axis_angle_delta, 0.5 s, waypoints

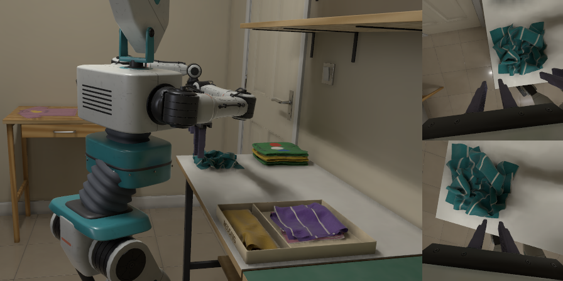R 439 104 61, -1 0 -100, -36 -93 0, 33. L 547 270 117, 1 0 -100, -50 -86 0, 33. Base. Camera -683 -1110 513, 68 70 -23, 72 -69 5

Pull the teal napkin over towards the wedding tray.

right position: 0.4 0.1 -4.8; rotation: 0.27 0.09 0.96 1.4
base: 0.0 0.0 0.0
